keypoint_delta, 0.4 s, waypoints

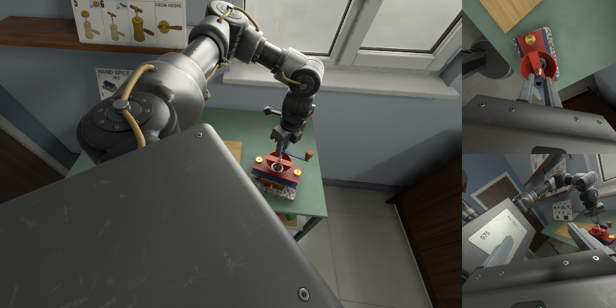R 320 227 -3, -79 7 61, 59 36 72, 110. L 185 589 455, -1 100 1, 80 0 60, 21. Head 60 54. Camera 829, 0 81 59, 100 0 0

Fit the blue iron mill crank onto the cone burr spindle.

R499500500499500500500500500 L503511501492500492509499504
